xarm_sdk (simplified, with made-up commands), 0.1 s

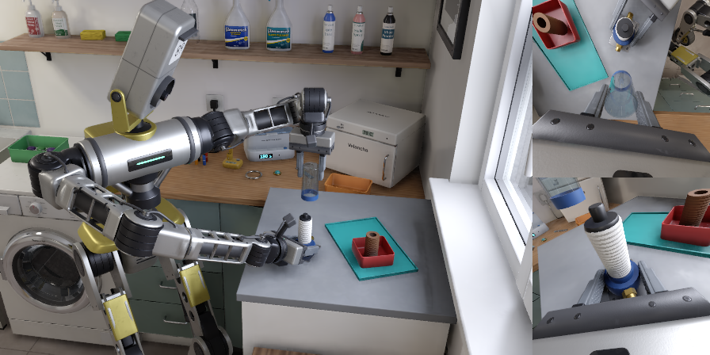R 342 310 22, -20 90 -39, 98 22 0, 58. L 272 383 184, 0 0 -100, -82 -57 0, 46. Base. Camera 1247 -472 851, -72 52 -46, 59 81 0
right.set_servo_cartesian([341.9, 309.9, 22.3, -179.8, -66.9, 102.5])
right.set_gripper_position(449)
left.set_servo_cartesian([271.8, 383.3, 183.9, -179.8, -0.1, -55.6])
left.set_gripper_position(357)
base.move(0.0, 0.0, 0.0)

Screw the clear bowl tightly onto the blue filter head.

right.set_servo_cartesian([341.4, 310.5, 22.4, -179.9, -67.0, 102.5])
right.set_gripper_position(348)
left.set_servo_cartesian([287.8, 366.8, 205.4, -179.8, 0.0, -55.9])
left.set_gripper_position(260)
